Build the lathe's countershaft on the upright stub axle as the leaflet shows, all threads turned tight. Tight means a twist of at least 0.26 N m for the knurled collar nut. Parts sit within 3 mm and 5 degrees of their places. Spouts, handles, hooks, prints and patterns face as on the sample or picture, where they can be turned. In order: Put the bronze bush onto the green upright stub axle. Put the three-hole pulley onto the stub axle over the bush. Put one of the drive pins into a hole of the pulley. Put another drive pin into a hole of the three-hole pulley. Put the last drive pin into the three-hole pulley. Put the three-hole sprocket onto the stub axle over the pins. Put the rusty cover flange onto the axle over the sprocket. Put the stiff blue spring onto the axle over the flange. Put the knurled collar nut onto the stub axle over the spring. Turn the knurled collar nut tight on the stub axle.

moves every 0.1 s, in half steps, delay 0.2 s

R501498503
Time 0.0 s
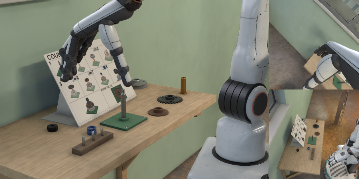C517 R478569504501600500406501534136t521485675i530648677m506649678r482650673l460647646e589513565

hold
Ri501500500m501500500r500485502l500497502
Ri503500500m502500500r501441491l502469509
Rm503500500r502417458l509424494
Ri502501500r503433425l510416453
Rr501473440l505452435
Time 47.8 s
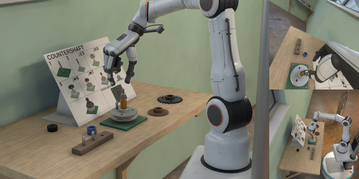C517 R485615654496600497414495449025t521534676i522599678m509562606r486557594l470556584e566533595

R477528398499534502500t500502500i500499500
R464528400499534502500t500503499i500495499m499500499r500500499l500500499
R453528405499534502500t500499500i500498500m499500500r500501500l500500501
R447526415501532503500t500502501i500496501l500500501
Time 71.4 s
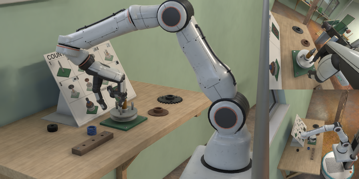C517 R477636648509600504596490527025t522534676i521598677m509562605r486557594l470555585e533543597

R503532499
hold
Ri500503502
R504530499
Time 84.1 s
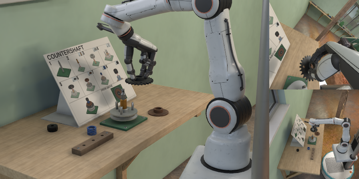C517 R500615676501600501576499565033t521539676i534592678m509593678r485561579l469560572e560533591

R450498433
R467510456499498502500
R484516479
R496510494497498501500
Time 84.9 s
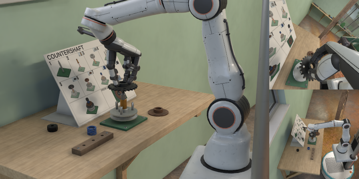C517 R487616659501600500574499567033t521539676i534592678m509593678r485561579l469560572e557533589

hold
R502496501
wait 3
R504524501501500498500
R504550501501500496500
R503554499
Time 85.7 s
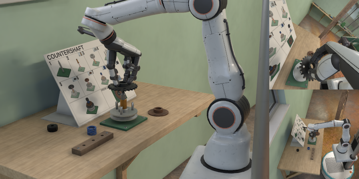C517 R487616659500600500574500567033t521539676i534592678m509593678r485561579l469560572e557533589

R501538498
R503522499
R503514499500502500500
R502506501500512500500
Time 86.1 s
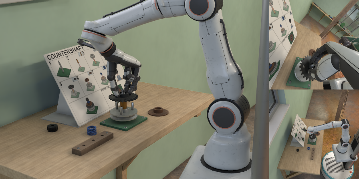C517 R487628659503600501574498567033t521539676i534592678m509593678r485561579l469560572e554534590

R502506501500522500500
R502504501500526500500
R502502501500526500500
R502502501500528500500
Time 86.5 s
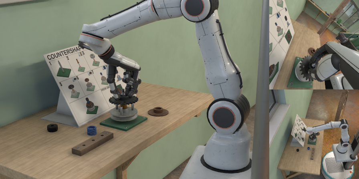C517 R487630659502600501582498557033t521539676i534592678m509593678r485561579l469560572e550535593

R502500501500526500500
R502502501500526500500
R503502499500524500500
R503500499498514499500
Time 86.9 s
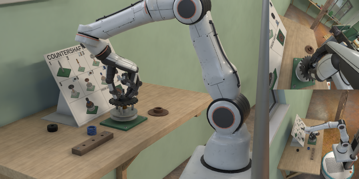C517 R487631660503600500592497538033t521539676i534592678m509593678r485561579l469560572e545538596

hold
hold
hold
R503500499499502502500
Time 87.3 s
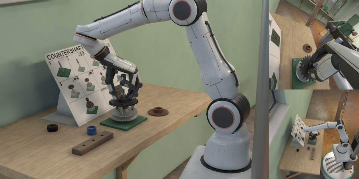C517 R487632659503600500595497533033t522539676i534592678m509593678r485561579l469560572e543539598

R502506501499504504500
R502508501499502504500
R503508499
hold
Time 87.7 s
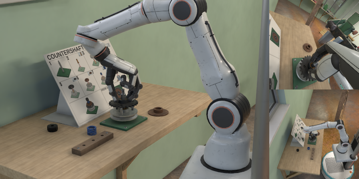C517 R487633660502600499595499531033t521539676i534592678m509593678r485561579l469560572e543539598

hold
hold
R503504499500492500500
R503512499500482500500
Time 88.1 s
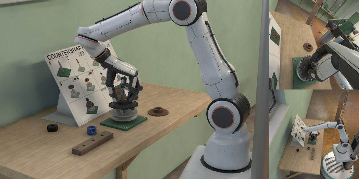C517 R487635659501600499595499531033t521539676i534592678m509593678r485561579l469560572e543539598

R503514497500482500500
R503514497500486500500
R503512499
hold
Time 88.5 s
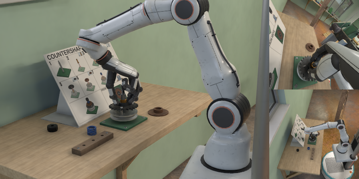C517 R487637659501600498591500541033t523539676i534593678m509592678r485561579l469560572e545538597

R503504499500498500500
hold
hold
R503508497505500498500
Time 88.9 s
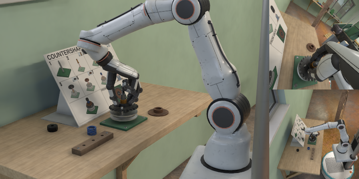C517 R487637659501600498590500543033t523539676i534593678m509592677r485561579l469560572e545538596

R502510494510500497500
R502512494511500498500
R504514495510500497500
Rt501538487
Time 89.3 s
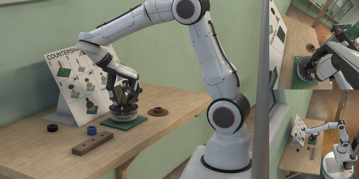C517 R487638659502600504590497543033t523539676i534593678m509593677r485561579l469560572e545537595

hold
hold
R503508503492500499500
R504502506485500499500
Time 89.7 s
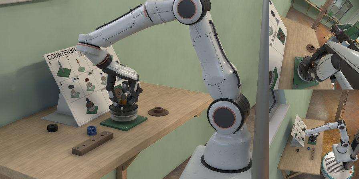C517 R487638659501600506590496543033t523539676i534593678m509593677r485561579l469560572e546537595

R502500505488500498500
R501500503496500499500
hold
hold
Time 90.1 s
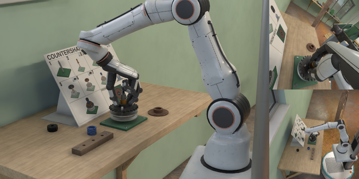C517 R487638659502600498590499543033t523539676i534593678m509593678r485561579l469560572e545538596

R503502499t500520495i499490498m499490497
Rt501500500i500499500m500499500
R502500501t500499500i500501500m500501500
R502496501t500499500i500502500m500502500
R502488501t500499500i500502500m500502500
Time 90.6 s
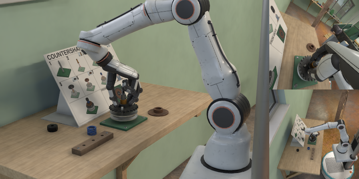C517 R487638659502600499590499543036t523536677i534594679m509594678r485561579l469560572e545538596

R502474501t500501500i499500500
R503446499t500495499i500506499m500506499r500499502l500499502
R504418499500498500500t499493500i500508500m500507500r500498506l501498505
R506402506500488500500t499495500m500506500r500498505l502496506
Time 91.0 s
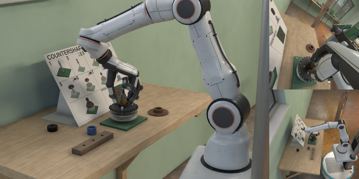C517 R487634659502600499590499543038t523536677i534595679m509596678r485561579l469560572e546537596

R511402517500478500500r500498508l501499505
R524438545500470500500r500500505l500500505
R538488573500466500500i500500499r500501505l500500504
R549528581500466500500r500500503
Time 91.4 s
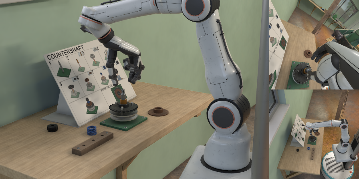C517 R490613664501600499583500556052t522530677i534603679m509603678r486558589l469557580e554534592

R557550573502466501500r500500503l501500502
R568560558504466501500r500499502l501500502
R579560541504466501500r500499502
R587562525504464501500l500499501
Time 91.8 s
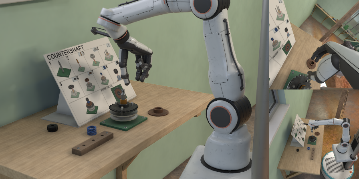C517 R499621679501600498568501574052t522530677i534603678m509603678r486558592l469556583e559533592

R585562511504466501500
R575568505504468501500
R557570501502472501500
R532556499502480501500
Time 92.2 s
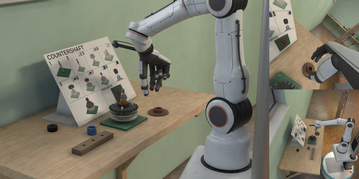C517 R517635685500600498546501589052t522530677i534603678m509603678r486557594l469556584e571531585

R513538498502488501500
R504518499503494499500
R503508499
hold
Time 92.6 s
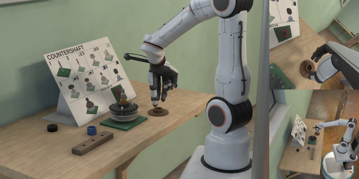C517 R523645685500600499533501594052t522530677i534603678m509603678r486557594l469555584e574531582

hold
R501508498
R499520497
R499532497
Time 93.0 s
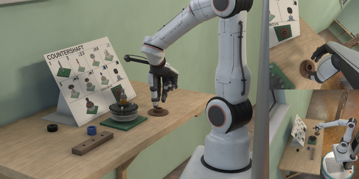C517 R523646685501600500533500594052t522530677i534603678m509603678r486557594l469555584e574531582

R501534498
R501526498
R500514500
R500504500
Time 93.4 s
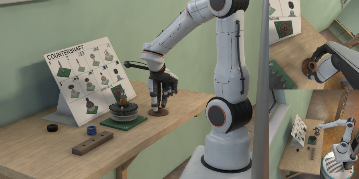C517 R523653685501600499533500594052t522530677i534603678m509603678r486557594l469555584e571531585

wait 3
Rt499500500
R501502498
hold
hold
Rt499500500
hold
R500502500500500500500t499502500i500498500m500497500
Rt500508500i500493500m500491500
R500504500t500512500i500489500m500488500
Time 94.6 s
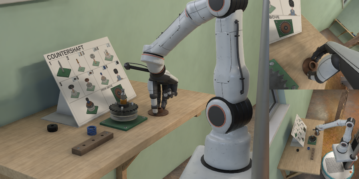C517 R523654685500600499533501594051t521530677i534603678m509602678r486557594l469555584e571531586

Rt500512500i500489500m500495500
Rt500505500i500496501
Rt500501499i500501500m500498499l501500500
Rt501512496i499496498m500492497r500500498l501500498
